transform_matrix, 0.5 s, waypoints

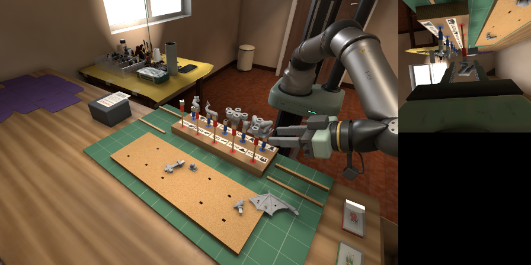R 669 75 162, -6 -90 -44, 100 -7 1, 43. Base. Camera 1122 138 491, -66 -44 -61, -56 83 0
matrix: 0.039 0.998 -0.057 0.669 0.436 -0.068 -0.898 0.075 -0.899 0.010 -0.437 0.162; gripper: 0.043
base: 0.000 0.000 0.000

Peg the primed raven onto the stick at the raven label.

matrix: -0.113 0.993 -0.037 0.684 0.551 0.032 -0.834 0.072 -0.827 -0.114 -0.551 0.153; gripper: 0.028
